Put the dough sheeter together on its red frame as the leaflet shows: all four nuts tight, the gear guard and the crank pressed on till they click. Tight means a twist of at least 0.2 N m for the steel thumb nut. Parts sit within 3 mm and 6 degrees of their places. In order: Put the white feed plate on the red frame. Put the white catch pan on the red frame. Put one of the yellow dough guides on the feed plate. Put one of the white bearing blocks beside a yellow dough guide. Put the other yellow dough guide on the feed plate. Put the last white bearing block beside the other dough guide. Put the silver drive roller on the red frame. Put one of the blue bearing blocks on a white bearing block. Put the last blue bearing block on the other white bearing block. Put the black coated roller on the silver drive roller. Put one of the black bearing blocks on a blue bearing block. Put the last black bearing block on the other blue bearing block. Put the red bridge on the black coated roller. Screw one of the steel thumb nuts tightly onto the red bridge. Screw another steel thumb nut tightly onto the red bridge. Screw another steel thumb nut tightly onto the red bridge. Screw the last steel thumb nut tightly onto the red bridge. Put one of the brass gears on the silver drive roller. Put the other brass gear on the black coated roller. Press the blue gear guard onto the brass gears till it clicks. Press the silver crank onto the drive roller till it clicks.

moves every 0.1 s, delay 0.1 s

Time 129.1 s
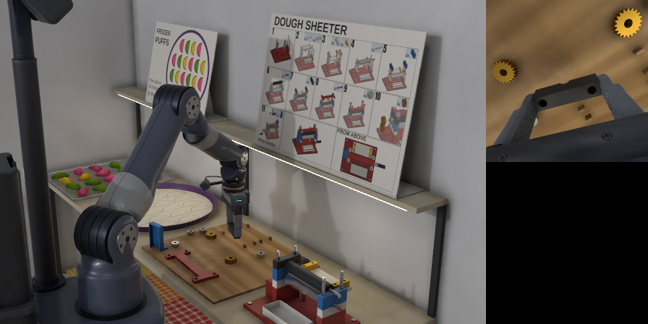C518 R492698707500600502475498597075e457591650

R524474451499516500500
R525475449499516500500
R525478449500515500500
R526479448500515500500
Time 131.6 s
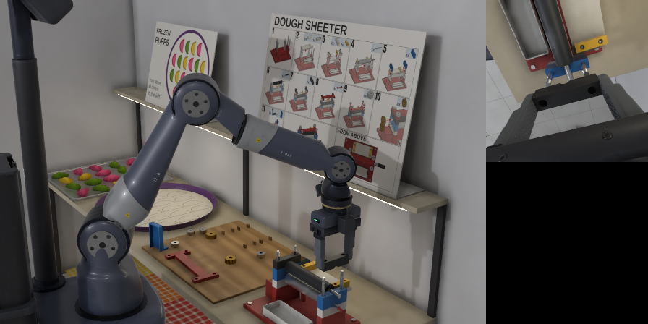C518 R550669595501600500582499557075e474574591

hold
R499500500
R499500501
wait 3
R499500500
R499503500
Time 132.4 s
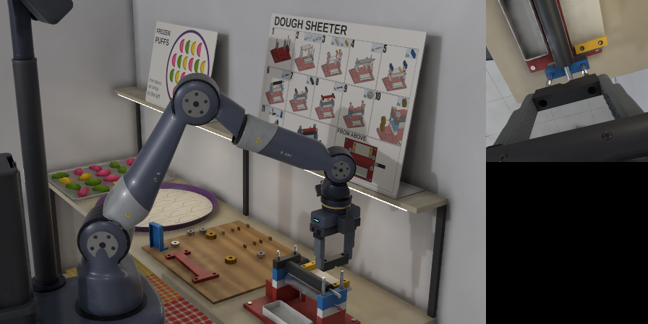C518 R550670596501600500582499557075e474574591

R499505500
R499505500
R499504500
R500505500
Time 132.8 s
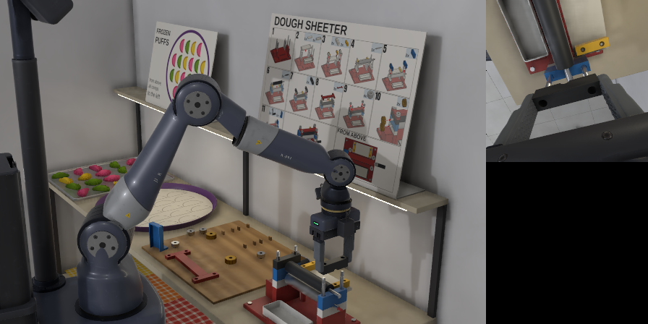C518 R550672596501600500582499557075e475574592

R500505499
R499505499
R499505500
R499505500
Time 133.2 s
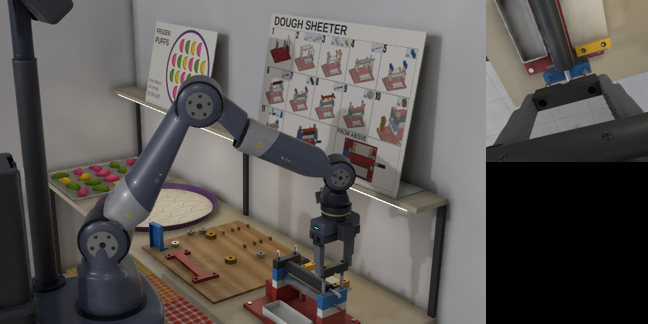C518 R550674596501600500582499557075e475575592

R499505500
R500505499
R500505500
R499504500
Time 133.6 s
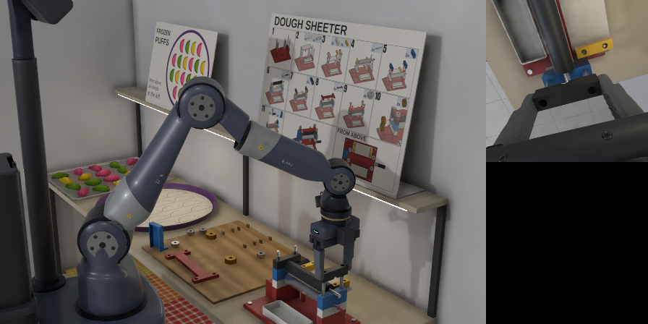C518 R550677596501600500582499557075e476576592

R499504500
R499504499
hold
hold
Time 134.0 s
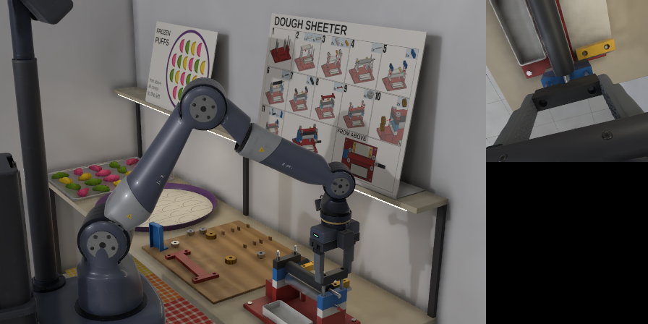C518 R550679596501600500582499557075e477576592

hold
R500508500
R500517500
R499518500
R499512500499500499510
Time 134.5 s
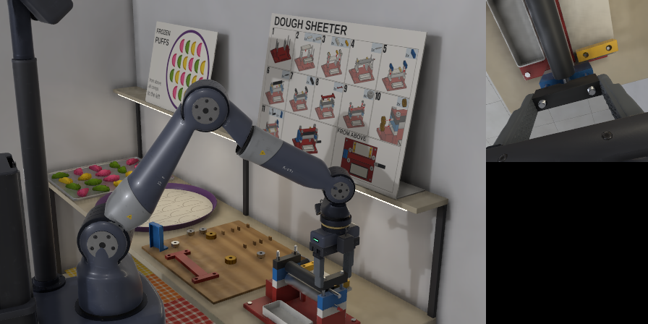C518 R550683596501600500582499557075e479578592

R499506500499500500508
R499502500500500500500
hold
hold
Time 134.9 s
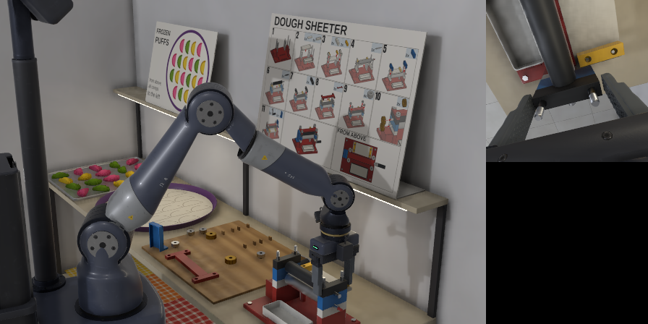C518 R550686596501600500582499557083e480579592

hold
R499491500
R498484501
R493483505
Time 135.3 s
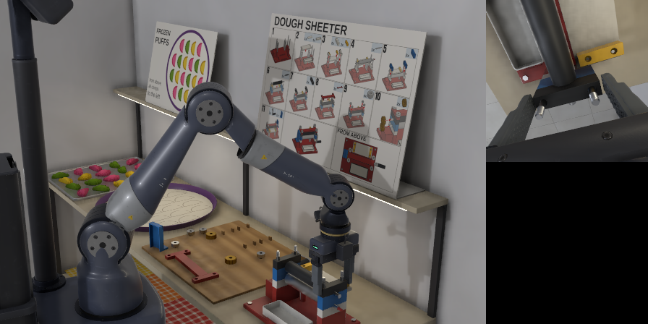C518 R550685596501600500582499557083e480578592

R485486512
R473490523500501500500
R463493532500501500492
R455496537500501500500
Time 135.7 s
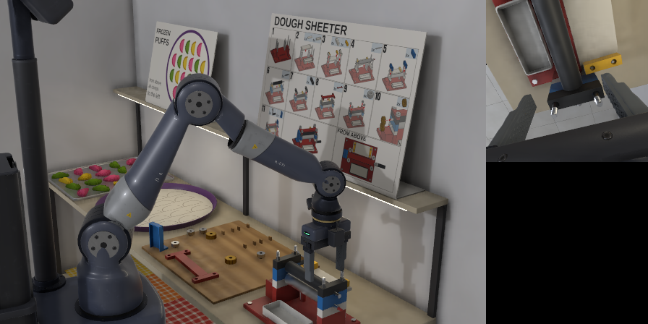C518 R542679603501600500582499557083e470572596

R453499539500501500484
R452502541
R453503541501501501490
R453504540
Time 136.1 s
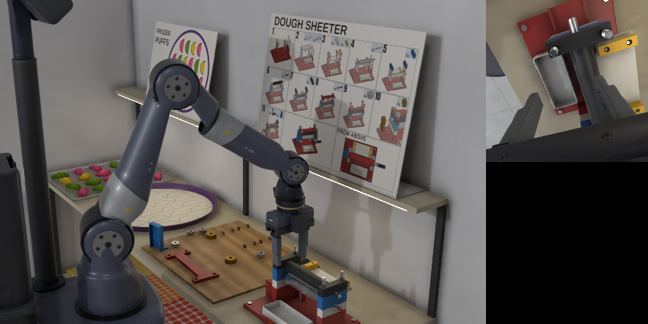C518 R524679618502600499583499556065e460567600

R453505540501501500492
R453507541
R453508541
R454509540500501501500
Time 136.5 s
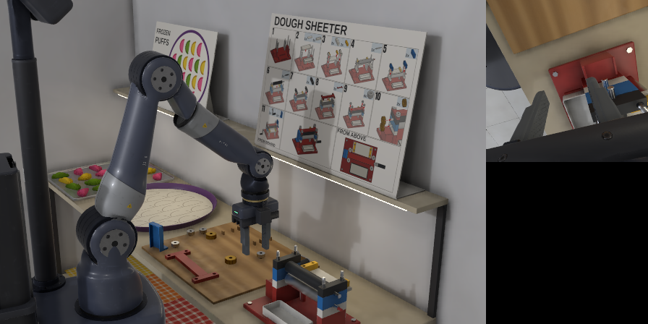C518 R504681636502600500584499555049e450564605

R453510541
R454512540501501501500
R455514540
R458516537
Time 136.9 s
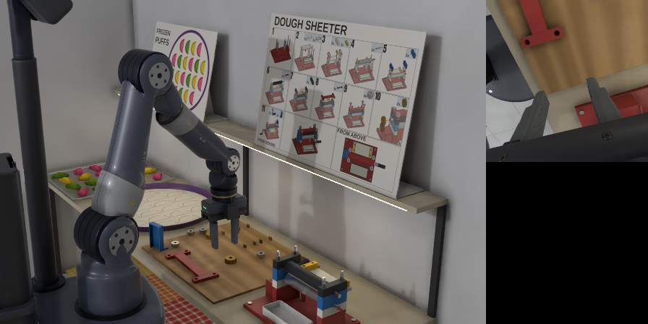C518 R483686654501600500585499553049e444564612

R465517531501501501500
R476517522
R486515513
R494508505
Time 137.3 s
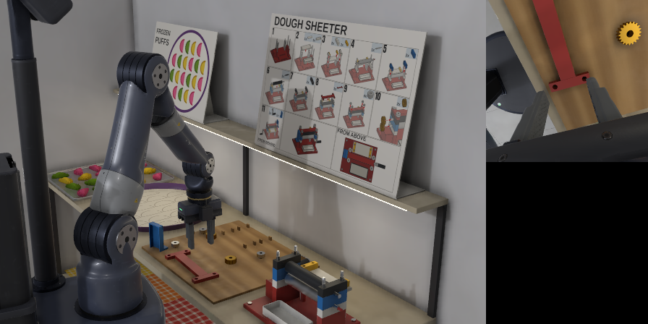C518 R468693667501600500585499553049e442567623

hold
hold
hold
hold
R501500499
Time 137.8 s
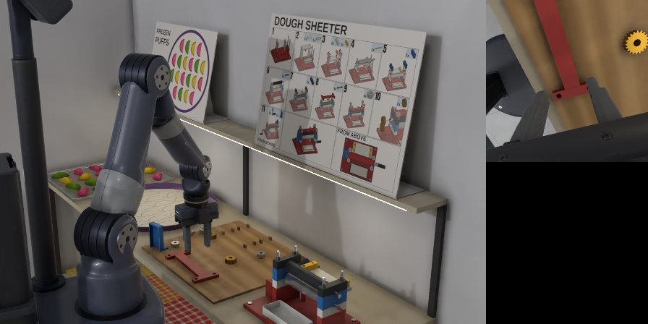C518 R467695669500600501585499552049e442568625

hold
R501500499
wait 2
R500508499500500500495
R500517499
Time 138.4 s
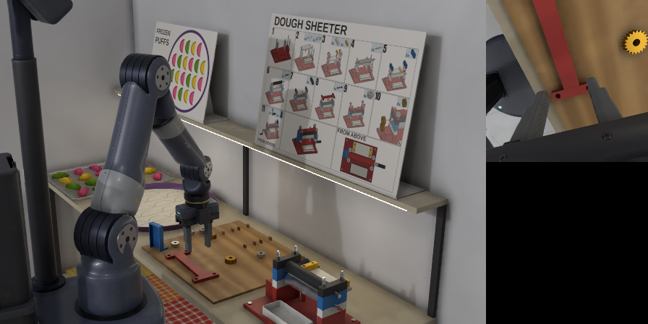C518 R467696669500600501585499552049e443568625

R500526499
R500531499
R500528499
R500521499
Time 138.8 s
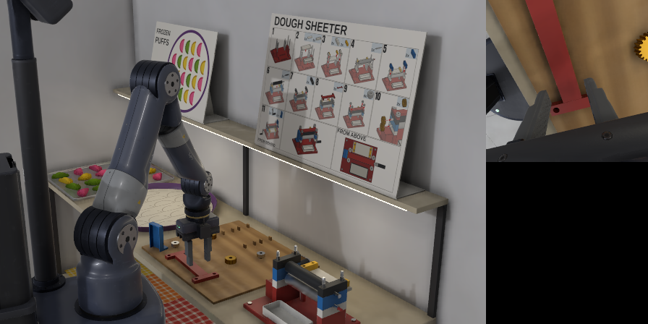C518 R467708669500600500585500552044e447573633

R500515499
R500511499
R500506500
hold
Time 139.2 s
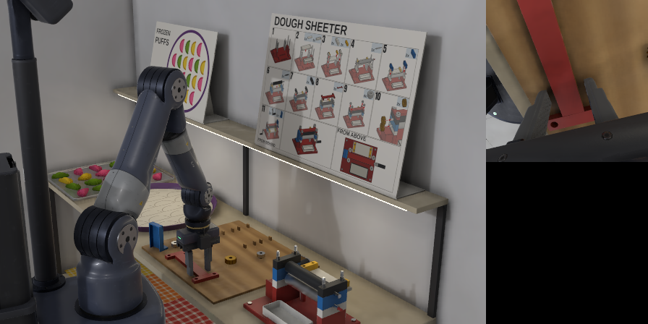C518 R467714669500600500585500552044e450578638

hold
R500499499500500500474
hold
hold
hold
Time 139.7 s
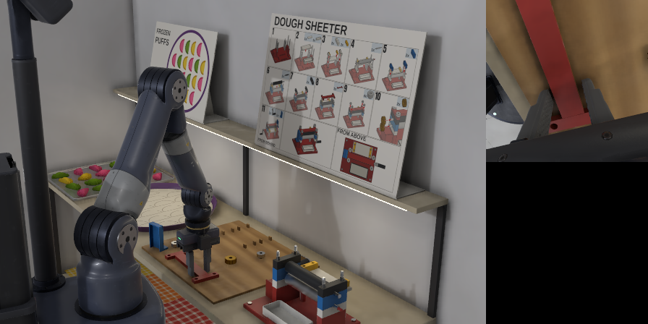C518 R467714669500600500585500552034e450578639

hold
hold
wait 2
R500488498
R502476496
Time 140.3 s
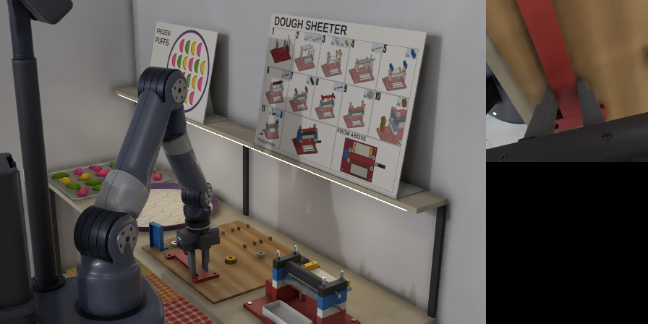C518 R467714669500600500585500553027e450577637

R511465489
R521459482
R529458475500499500500
R534461470
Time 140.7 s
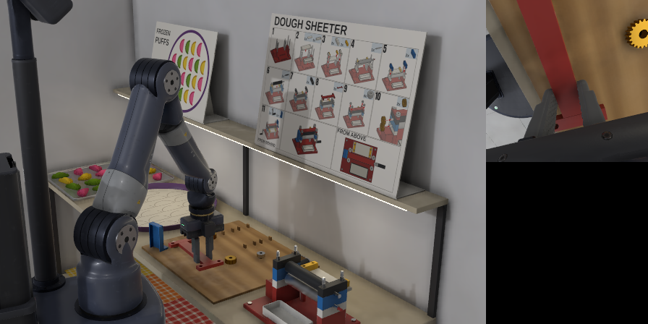C518 R473698663500600501585500553027e447568622

R538466468
R539468467
R540471465500499499500
R542472464
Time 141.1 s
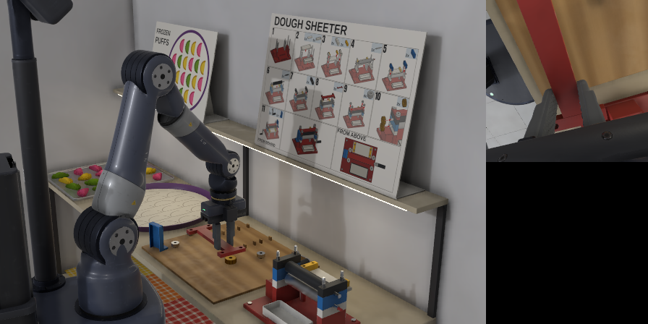C518 R487685652500600501584500553027e446564612

R543474463500499500500
R543476464
R544478463
R545480462
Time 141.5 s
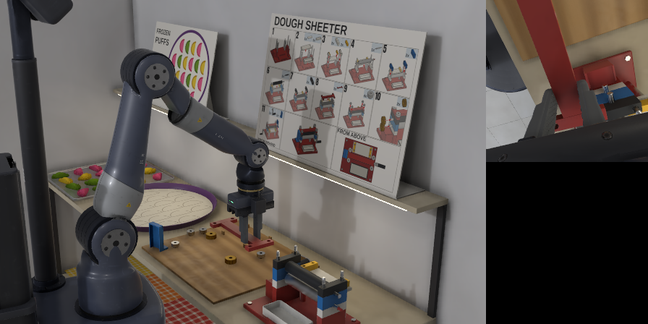C518 R505674636500600501584499555027e448563603

R545482462499499500500
R546484462
R545489462500499499500
R545494461
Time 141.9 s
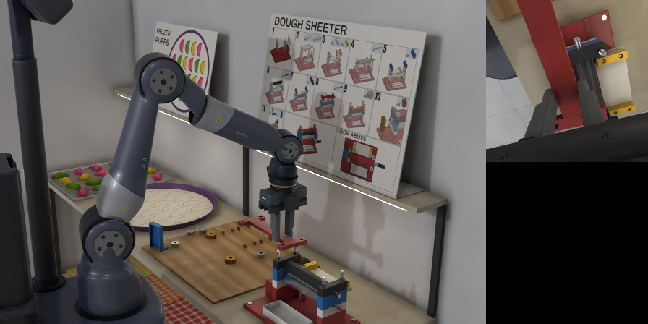C518 R524666620500600500583500556027e455565599

R541502465500499500500
R534509472
R521514483
R509515492
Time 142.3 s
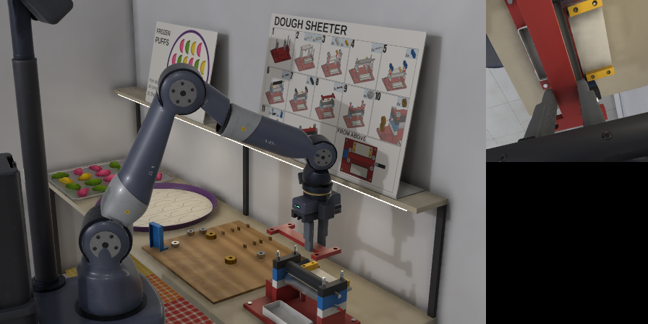C518 R542667606500600501582500557027e467570595

R502510497
hold
hold
hold
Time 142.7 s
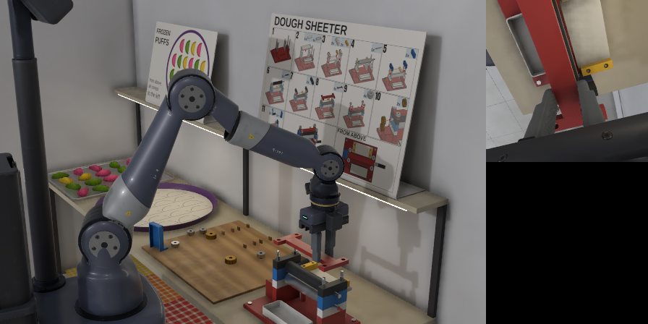C518 R545671603500600500582500557027e471572595

hold
hold
R499499501
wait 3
R499500500
R498502500
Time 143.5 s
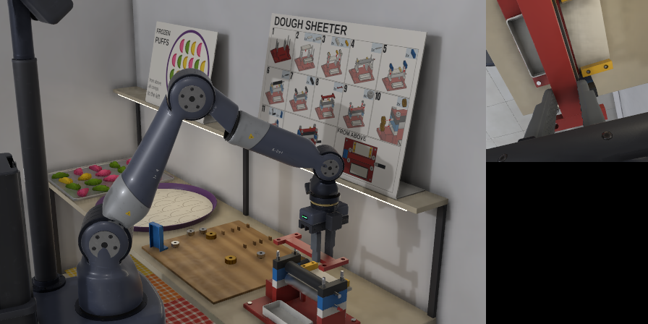C518 R544671604500600500582500557027e471572595

R498504500
R499505500
R499505500500499499500
R499505500
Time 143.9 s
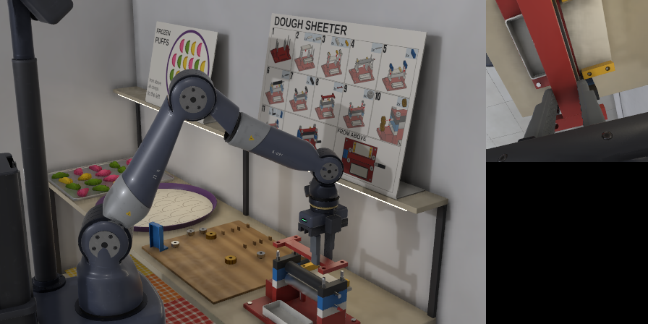C518 R544674604501600500582499557027e471572595

R499504499
R500504499
R500504499
R499504500
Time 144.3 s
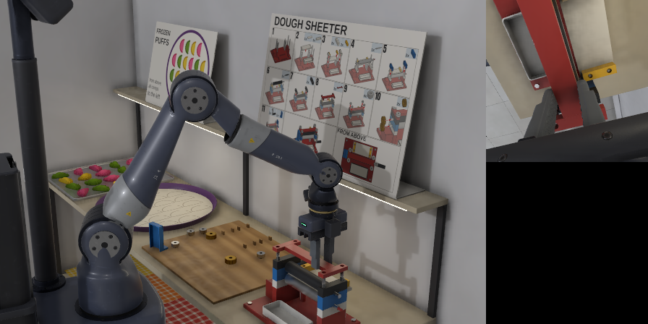C518 R544676604501600500582499557027e472573595

R499504500
R499505500
R499505500
R499505500
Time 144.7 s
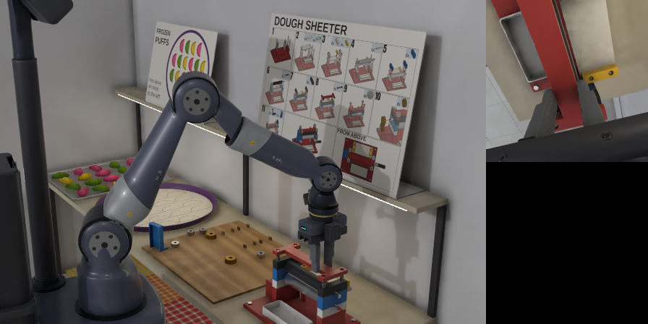C518 R544678604501600500582499557027e473574595

R499505500
R499504499
hold
hold
